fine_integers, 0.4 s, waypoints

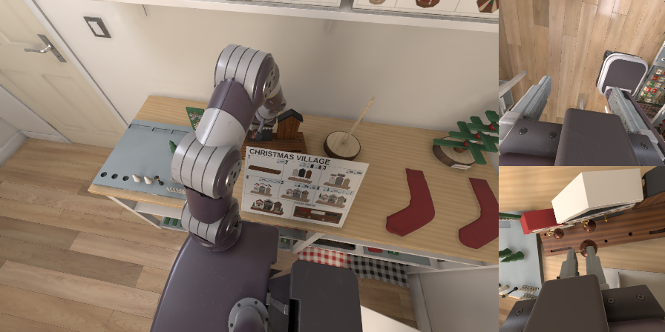R 23 -620 217, 27 -31 -91, -96 -16 -23, 17. L 300 454 209, 0 0 -100, 0 -100 0, 94. Base. Head -80 59. Camera -48 -67 833, 9 -51 -86, -98 -17 0
2283,-62050,21671,22683,-19935,6357,1682,29969,45371,20856,31390,-1,-21,9400,0,0,0,-13960,10289

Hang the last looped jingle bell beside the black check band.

-1481,-65356,17733,22497,-19696,6896,1467,30010,45354,20848,31407,0,-16,9400,19,-17,-3,-13957,10288
